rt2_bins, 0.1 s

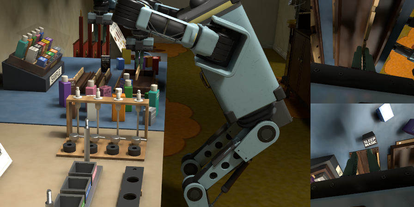R 556 -222 155, 1 -1 -100, -100 0 -1, 24. L 360 -7 87, 0 0 -100, -100 2 0, 5. Base. Camera 262 1824 525, 1 -95 -31, -100 -3 4

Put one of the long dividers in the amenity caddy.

0 128 128 128 128 128 128 199 125 128 125 128 128 128 255 128 128 128
